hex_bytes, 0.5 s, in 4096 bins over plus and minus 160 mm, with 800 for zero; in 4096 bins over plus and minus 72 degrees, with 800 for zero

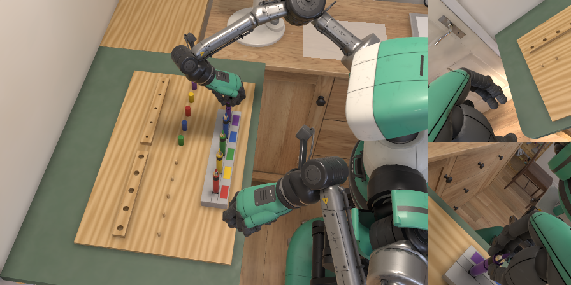R 38 1003 902, 5 100 4, 99 -5 10, 8, tips 14 35 124, 24 57 125, 6 58 125, -10 43 56, -22 41 51. L 75 841 443, 1 100 1, 100 -1 -1, 42, tips 15 -18 124, 23 -75 125, 6 -75 125, -10 -40 66, -21 -39 59. Base. Camera 1121, 0 80 60, 100 0 0

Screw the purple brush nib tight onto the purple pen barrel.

7FF81A80F7F37C5E41FFF800800800800800800800800800800800800800800800800800800800800800908800800800800800800800800800800800800800800800800800800
